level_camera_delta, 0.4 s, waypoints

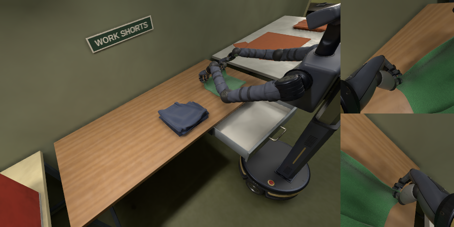R 368 819 1365, -3 100 4, -68 -5 73, 1, tips 14 36 123, 21 51 126, 6 52 126, -13 47 122, -28 49 109. L 186 819 1218, -3 100 4, 55 5 -83, 0, tips 14 -35 124, 21 -51 126, 2 -48 126, -12 -47 122, -28 -49 110. Base. Camera 1013, -11 69 71, 99 16 0

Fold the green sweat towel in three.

R520480470504500504499t504527488i498480491m499491495r500501500l500500500 L520480470505500504500t504469486i498520491m503511494r500499500l500500500 B500500500
